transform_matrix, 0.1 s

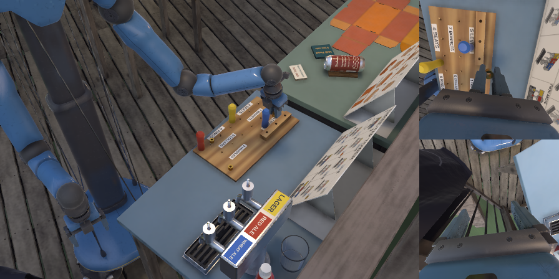R 478 -165 151, 0 0 -100, 0 100 0, 94. L 411 643 181, -3 21 -98, 99 15 0, 18. Base. Camera 1244 -154 1341, -56 33 -76, 54 84 -4
right matrix: -1.000 0.000 0.000 0.478 0.000 1.000 -0.001 -0.165 0.000 -0.001 -1.000 0.151; gripper: 0.094
left matrix: -0.142 0.989 -0.030 0.411 0.968 0.145 0.206 0.643 0.208 0.000 -0.978 0.181; gripper: 0.018
base: 0.000 0.000 0.000

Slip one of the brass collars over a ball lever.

right matrix: -1.000 0.000 0.000 0.478 0.000 1.000 0.000 -0.165 0.000 0.000 -1.000 0.150
left matrix: -0.142 0.989 -0.028 0.453 0.969 0.145 0.202 0.612 0.204 0.001 -0.979 0.197; gripper: 0.015
